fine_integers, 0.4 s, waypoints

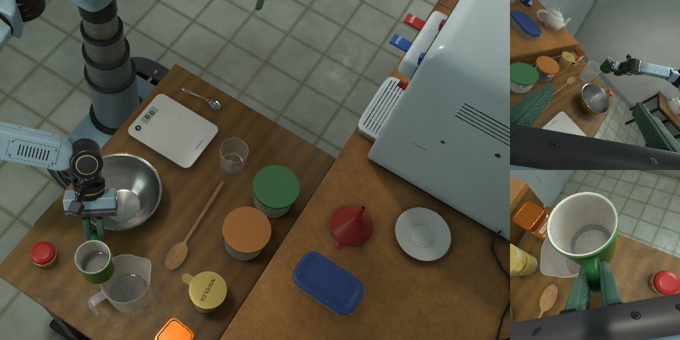R 413 -534 224, 37 -48 -79, -79 -61 0, 14. L 388 77 479, 27 -90 -35, -82 -40 40, 110. Camera 859 -812 1587, -16 42 -89, 84 53 10
41274,-53425,22402,24522,-12056,8324,1377,38819,7681,47857,18730,-8380,9232,11000

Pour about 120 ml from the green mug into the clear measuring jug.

44648,-44993,22234,25976,-9793,8865,11,38796,7720,47859,18726,-8378,9230,11000
